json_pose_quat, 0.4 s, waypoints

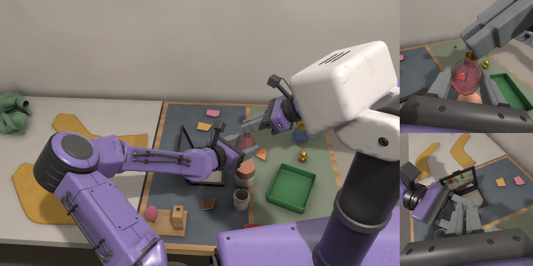R 530 -1 196, 35 70 -62, 89 -46 -1, 9. L 528 1 127, 54 -77 -33, -82 -57 0, 55. Base. Camera -184 234 876, 72 -10 -69, -16 -99 -1
{"right": {"position": [0.530, -0.001, 0.196], "rotation": [0.230, -0.771, -0.467, -0.368], "gripper": 0.009}, "left": {"position": [0.528, 0.001, 0.127], "rotation": [0.266, 0.724, -0.378, 0.512], "gripper": 0.055}, "base": [0.000, 0.000, 0.000]}

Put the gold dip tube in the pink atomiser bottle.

{"right": {"gripper": 0.048}, "left": {"position": [0.528, 0.002, 0.127], "rotation": [0.266, 0.723, -0.378, 0.513], "gripper": 0.045}}
